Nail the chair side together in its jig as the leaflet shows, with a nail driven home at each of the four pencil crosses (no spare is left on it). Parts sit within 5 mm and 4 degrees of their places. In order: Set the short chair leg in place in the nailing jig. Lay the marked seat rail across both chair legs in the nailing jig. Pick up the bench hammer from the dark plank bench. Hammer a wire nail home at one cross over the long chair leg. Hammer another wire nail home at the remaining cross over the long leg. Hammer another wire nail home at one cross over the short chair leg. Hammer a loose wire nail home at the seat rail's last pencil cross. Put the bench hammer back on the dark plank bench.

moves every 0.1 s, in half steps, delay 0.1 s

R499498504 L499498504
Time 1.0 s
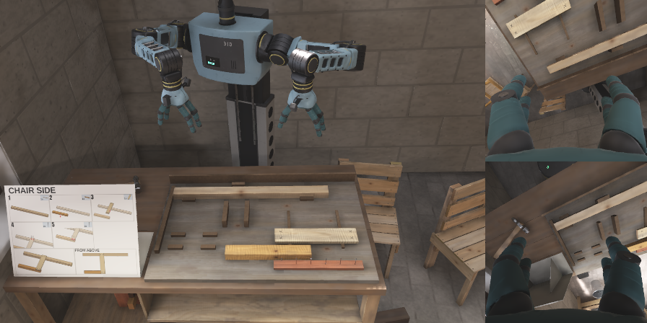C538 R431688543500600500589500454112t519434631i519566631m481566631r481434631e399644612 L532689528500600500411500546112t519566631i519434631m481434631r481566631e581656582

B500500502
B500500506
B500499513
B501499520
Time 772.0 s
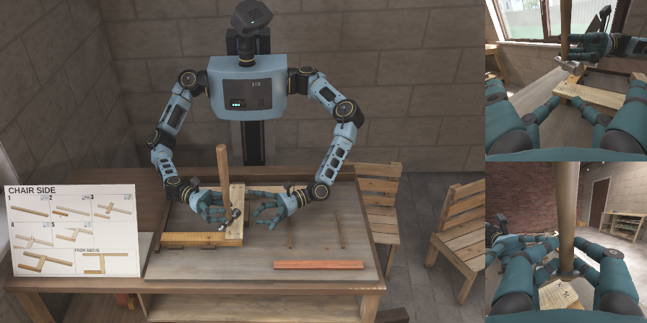C538 R468737481581499442442499419016t518484630i519517630m481517630r481483630e402738587 L493747489406506465465500594112t519591616i519409617m481483632r481517631e579704564

R499526504
R500510506
hold
R500502503
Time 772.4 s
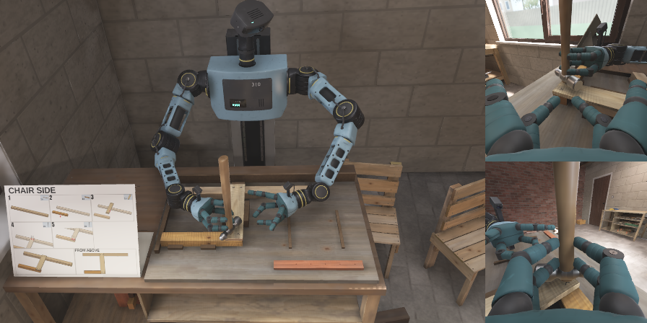C538 R468744481581499442442499419016t518484630i519517630m481518630r481483630e405740587 L493747489406506465465500594112t519591616i519409617m481483632r481517631e579704564

hold
hold
R496410502497500492500e478474492
R493356502492500488500e468460488
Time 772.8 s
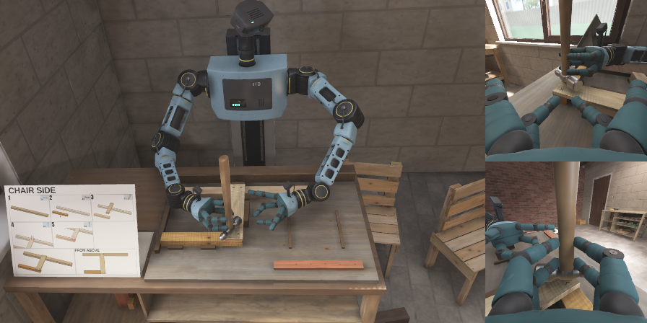C538 R468744481581499442442499419016t518484630i519517630m481517630r481483630e405740587 L493748489406506465465500594112t519591616i519409617m481483632r481517631e579704564

R498474499498500499500e499488492
R506638500510500513500e545526497
R504562501505500504500e521516500
R498392506493500489500e478476495
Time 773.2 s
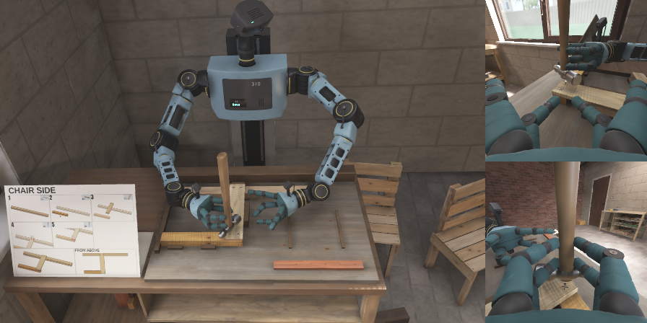C538 R468744480581500442442499419016t518484630i519517630m481517630r481483630e404738586 L493747489406506465465500594112t519591616i519409617m481483632r481517631e579704564

R499456504498500496500e489492498
R505604504507500511500e534520497
R503550505502500504500e517514499
R496390507492500488500e478476495
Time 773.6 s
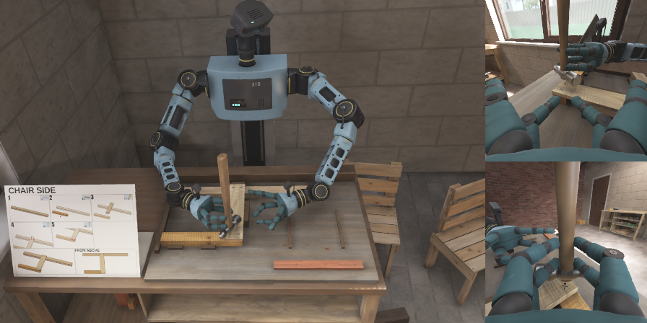C538 R468744480581500442442499419016t518485630i519517630m481517630r481483630e405739586 L493747489406506465465500594112t519591616i519409617m481483632r481517631e579704564

R499456504498500496500e490490497
R506604502508498509500e534518497
R505548504503498505500e517512499
R496388507491500489500e478476495
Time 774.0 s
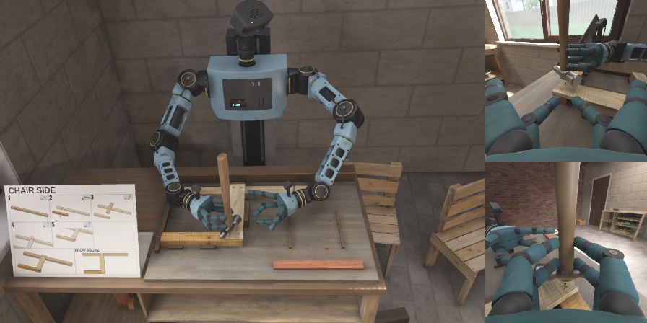C538 R468744480581500442442499419016t518485630i519517630m481517630r481483630e405739586 L493747489406506465465500594112t519591616i519409617m481483632r481517631e579704564

R499456504497500497500e490492499
R505604504508500509500e534520497
R503550505505500504500e516512500
R496388507492500488500e478476495
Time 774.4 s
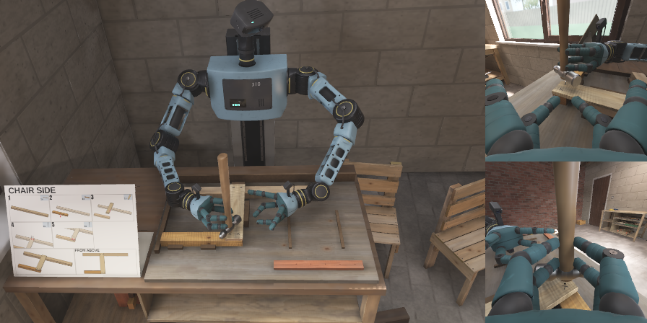C538 R468744480581500442442499419016t518484630i519517630m481517630r481483630e404739586 L493747489406506465465500594112t519591616i519409617m481483632r481517631e579704564

R499456504497500497500e489490498
R506604502507500511500e534520497
R503550503505500504500e517512499
R496390507492500488500e478476495
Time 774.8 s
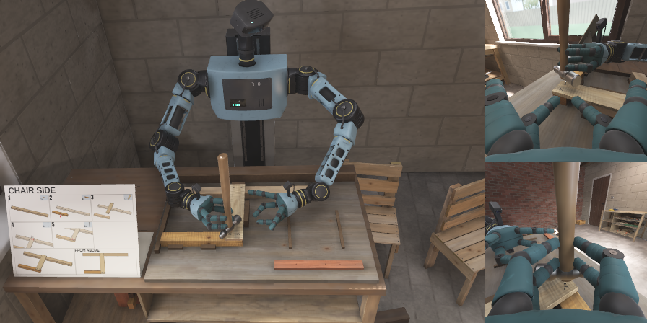C538 R469744480581500442442499419016t518484630i519517630m481517630r481483630e405739586 L493747489406506465465500594112t519591616i519409617m481483632r481517631e579704564

R498456506498500496500e489490498
R505604504507500511500e534520497
R502548504505500504500e517514499
R498390506492500488500e478476495
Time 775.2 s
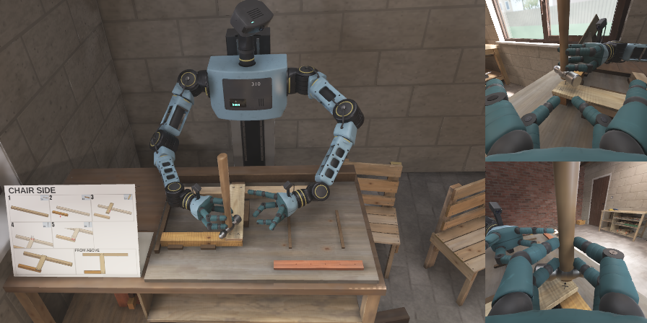C538 R468744480581500441441499419016t518484630i519517630m481517630r481483630e404739586 L493747489406506465465500594112t519591616i519409617m481483632r481517631e579704564

R499456504498500496500e490490497
R506604502507498511500e534518497
R503548505503498505500e517512499
R496390507491500489500e478476495
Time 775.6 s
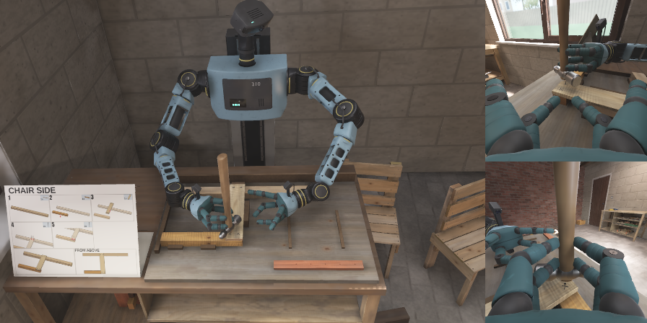C538 R468744480581500442442499419016t518485630i519517630m481517630r481483630e406739586 L493747489406506465465500594112t519591616i519409617m481483632r481517631e579704564

R499456504498500496500e489490498
R505604504508500509500e534520497
R502548504505500504500e516512500
R496390507492500488500e478476495
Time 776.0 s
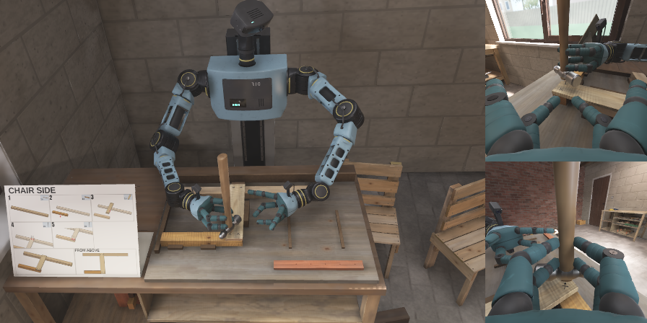C538 R468744480581500442442500419016t518485630i519517630m481517630r481483630e405739586 L493747489406506465465500594112t519591616i519409617m481483632r481517631e579704564

R499456504497500497500e490490497
R506604502507500511500e534520497
R503548503505500504500e517512499
R496390507492500488500e477476493
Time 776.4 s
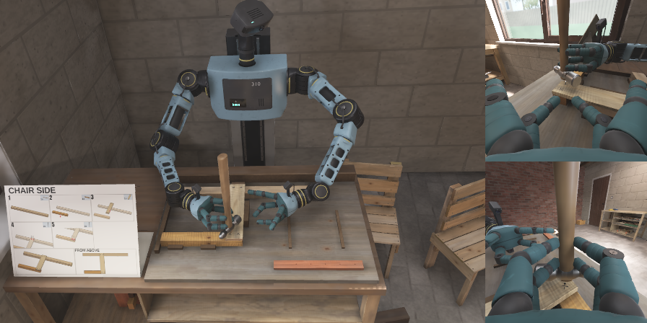C538 R468744480581500442441499419016t518484630i519517630m481517630r481483630e406739586 L493747489406506465465500594112t519591616i519409617m481483632r481517631e579704564

R499456504497500497500
R505604504507498511500
R503548505503498503500
R496390507492500488500e478476495
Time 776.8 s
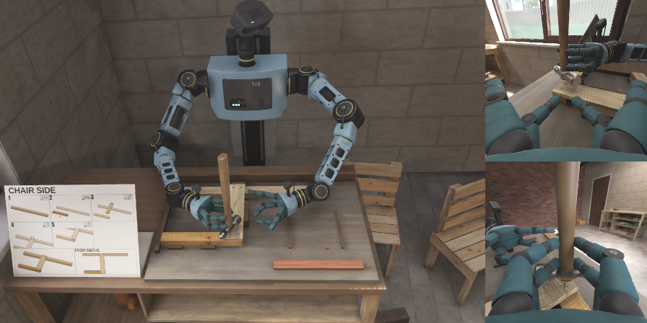C538 R468744480581500442442499419016t518484630i519517630m481517630r481483630e406740586 L493747489406506465465500594112t519591616i519409617m481483632r481517631e579704564

R499456504498500496500e486488498
R506604502507500511500e530514496
R502548504505500504500
R496388507493500489500
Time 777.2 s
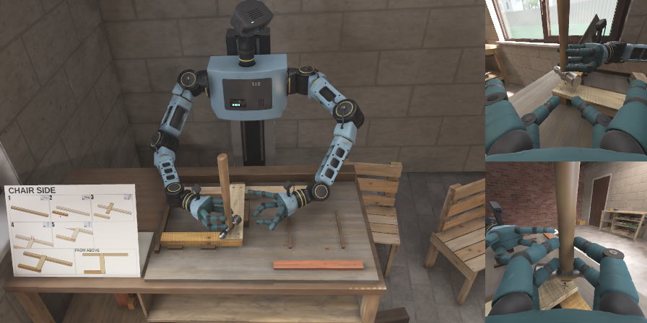C538 R469744480581499442442499419016t518484630i519517630m481517630r481483630e404739586 L493747489406506465465500594112t519591616i519409617m481483632r481517631e579704564

R499456504498500496500e490492499
R506604502507500511500e532518496
R503548503502500504500e514510499
R496376507492500488500e474472494
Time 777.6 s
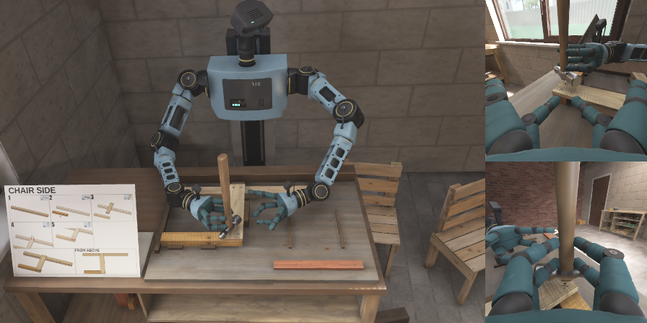C538 R469744480581500442442500419016t518484630i519517630m481517630r481483630e404739586 L493747489406506465465500594112t519591616i519409617m481483632r481517631e579704564

R497386510494500492500e469472497
R501502511502498504500e496496499
R505588507506500508500
R503584503
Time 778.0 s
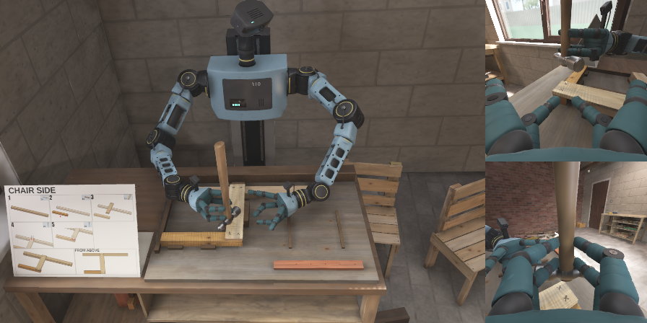C538 R468735481581498442442499419016t518484630i519517630m481517630r481483630e401736586 L493747489406506465465500594112t519591616i519409617m481483632r481517631e579704564

R503548503502500501500
R500526506
R500510506
hold
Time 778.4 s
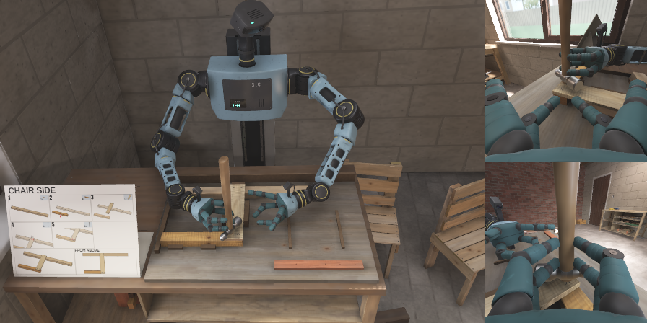C538 R469744481581499442442499419016t518484630i519517630m481517630r481483630e405740587 L493748489406506465465500594112t519591616i519409617m481483632r481517631e579704564

hold
hold
hold
R494410500498500490500
R492356501495500485500
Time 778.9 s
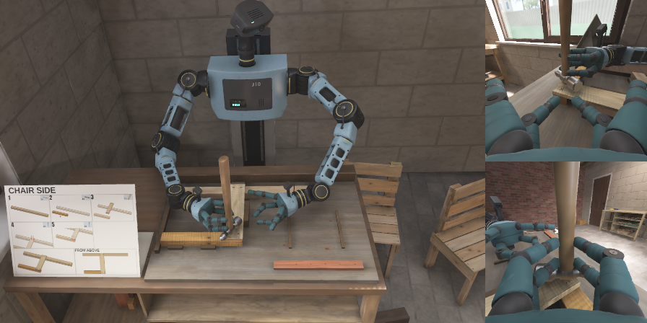C538 R469744481581499442442499419016t518484630i519517630m481517630r481483630e405740587 L493748489406506465465500594112t519591616i519409617m481483632r481517631e579704564

R498474496503500497500e501488490
R507636498511500512500e542520494
R504560501505500504500e517510499
R496392507493500489500e477476496
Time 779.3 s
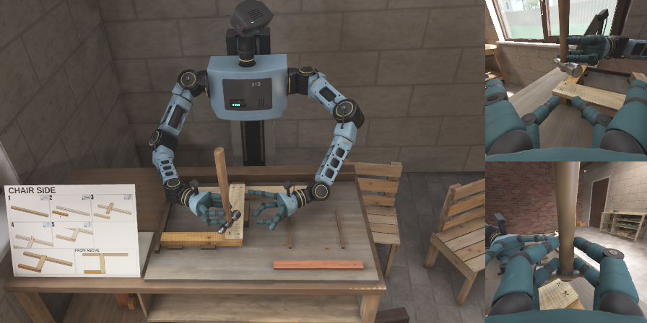C538 R468745479581500442442502419016t518484630i519517630m481517630r481483630e406739586 L493747489406506465465500594112t519591616i519409617m481483632r481517631e579704564

R498456506497500497500e490492499
R505604504507500511500e534518497
R503548503503500503500e517512499
R498388506492500488500e478476495
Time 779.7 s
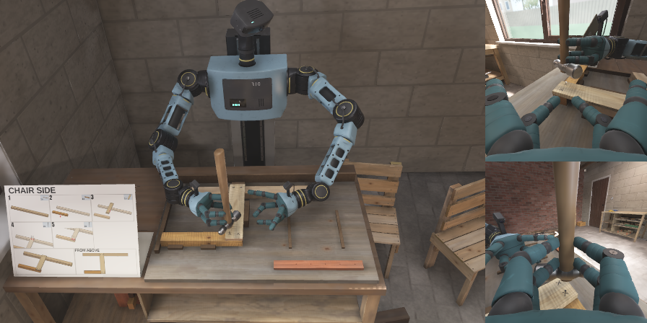C538 R468741480581499442442501419016t518484630i519517630m481517630r481483630e405739586 L493747489406506465465500594112t519591616i519409617m481483632r481517631e579704564

R499456504497500497500e489492498
R505604504507500511500e533520499
R502550504505500504500e516512500
R498390509492500488500e478476495
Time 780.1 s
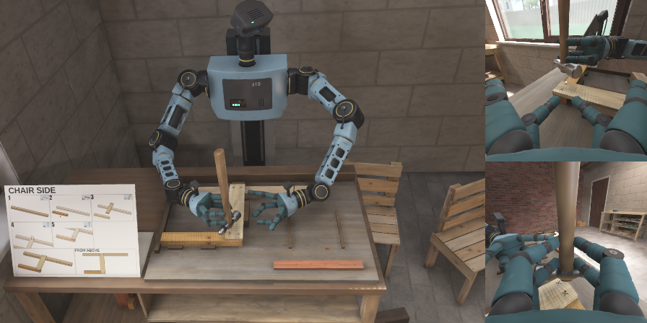C538 R468741480581499441441501419016t518484630i519517630m481517630r481483630e405739586 L493748489406506465465500594112t519591616i519409617m481483632r481517631e579704564

R500456506497500497500e490490497
R506604502507498511500e535518496
R503548503505498504500e517512499
R496388507492500488500e477478496
